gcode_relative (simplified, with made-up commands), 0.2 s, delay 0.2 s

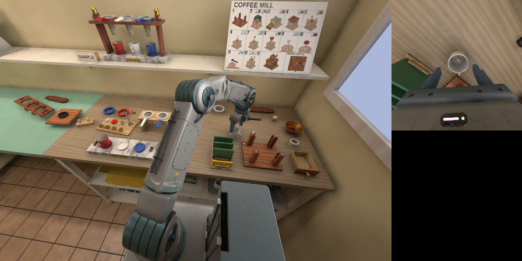R -226 -556 941, 0 0 -100, -68 -74 0, 76. Base. Head -83 46. Camera -67 70 1533, 8 -69 -72, -99 -12 0

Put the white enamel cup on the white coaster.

G91 G1 X0.4 Y-3.7 Z-13.3 A0.0 B0.0 C0.5 S76.5
